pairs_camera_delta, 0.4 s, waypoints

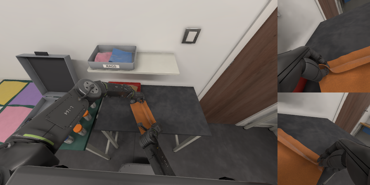R 99 224 686, -12 29 95, 86 -45 25, 0, tips 12 39 105, 19 44 106, 1 41 107, -10 38 102, -23 40 92. L 21 76 806, 16 72 67, -82 48 -32, 0, tips 14 -38 102, 19 -45 105, 4 -44 104, -11 -41 102, -23 -42 91. Base. Camera 709, 0 -63 -78

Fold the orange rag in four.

R: position x=+5 y=+5 z=+8 rotation rx=-0.1 ry=-0.1 rz=+0.0 thumb thumb_x=+3 thumb_y=+24 thumb_z=-12 index index_x=-3 index_y=-16 index_z=-8 middle middle_x=+2 middle_y=-9 middle_z=-5 ring ring_x=+0 ring_y=+0 ring_z=+0 little little_x=+0 little_y=+0 little_z=+0 | L: position x=+5 y=+5 z=+10 rotation rx=-0.6 ry=-0.9 rz=+0.7 thumb thumb_x=+1 thumb_y=-13 thumb_z=-7 index index_x=-3 index_y=+10 index_z=-4 middle middle_x=+0 middle_y=+4 middle_z=-2 ring ring_x=+0 ring_y=+0 ring_z=+0 little little_x=+0 little_y=-1 little_z=+0 | base forward=+0 left=+0 turn_left=+0.0
